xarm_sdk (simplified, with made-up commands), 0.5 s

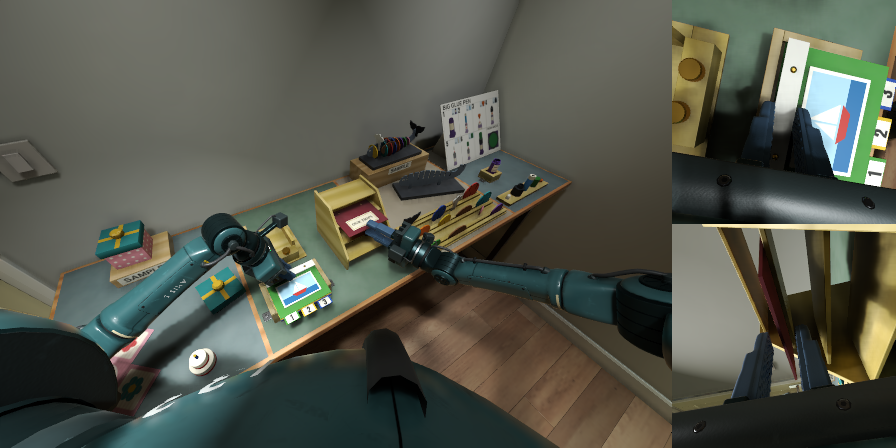R 563 -2 117, 47 88 0, 0 0 -100, 22. L 416 189 79, 28 -34 -90, -76 -65 0, 18. Base. Head 10 45. Camera 109 14 579, 70 12 -71, 17 -98 0
right.set_servo_cartesian([562.6, -2.1, 116.9, -90.1, -0.1, -28.3])
right.set_gripper_position(169)
left.set_servo_cartesian([415.9, 189.2, 78.5, 179.7, -26.0, -49.2])
left.set_gripper_position(139)
base.move(0.0, 0.0, 0.0)
head.move(10.0, 45.1)

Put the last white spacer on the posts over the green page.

right.set_servo_cartesian([564.0, 0.1, 116.9, -89.8, 0.2, -28.3])
right.set_gripper_position(0)
left.set_servo_cartesian([415.9, 189.3, 78.7, 179.7, -26.0, -49.1])
left.set_gripper_position(248)
base.move(0.0, -0.2, 0.0)
